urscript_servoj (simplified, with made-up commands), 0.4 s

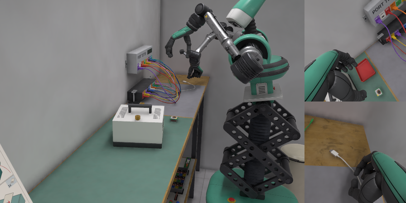R joints 120 48 -123 126 -104 106 12, 426 -262 54, 33 -10 -94, -34 -94 -2, 1, tips 18 35 106, 19 58 108, 7 43 71, -10 40 63, -21 39 58. L joints -29 84 84 131 94 -96 36, 373 332 308, 0 0 -100, -100 0 0, 61, tips 15 -9 125, 21 -85 126, 4 -85 125, -12 -86 122, -27 -87 110. Torso joints 192. Base. Camera 54 1741 538, 29 -91 -30, -95 -31 1
right: servoj([2.0986, 0.8362, -2.1534, 2.1908, -1.8220, 1.8417, 0.2056])
right: rq_move(253)
right: set_thumb([0.018, 0.035, 0.106])
right: set_index([0.019, 0.058, 0.108])
right: set_middle([0.007, 0.043, 0.071])
right: set_ring([-0.010, 0.040, 0.063])
right: set_little([-0.021, 0.039, 0.058])
left: servoj([-0.5072, 1.4735, 1.4721, 2.2927, 1.6394, -1.6803, 0.6289])
left: rq_move(94)
left: set_thumb([0.015, -0.009, 0.125])
left: set_index([0.021, -0.085, 0.126])
left: set_middle([0.004, -0.085, 0.125])
left: set_ring([-0.012, -0.086, 0.122])
left: set_little([-0.027, -0.087, 0.110])
set_torso([0.192])
set_base([0.000, 0.000, 0.0000])

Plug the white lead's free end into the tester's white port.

right: servoj([2.0455, 0.8786, -2.1639, 1.9131, -1.7729, 1.7934, 0.0288])
right: rq_move(237)
right: set_thumb([0.018, 0.030, 0.107])
right: set_index([0.018, 0.063, 0.108])
right: set_middle([0.007, 0.043, 0.073])
right: set_ring([-0.010, 0.040, 0.066])
right: set_little([-0.021, 0.039, 0.060])
left: set_index([0.021, -0.084, 0.126])
left: set_middle([0.004, -0.084, 0.125])
left: set_little([-0.027, -0.087, 0.109])
set_base([0.000, 0.000, 0.0002])
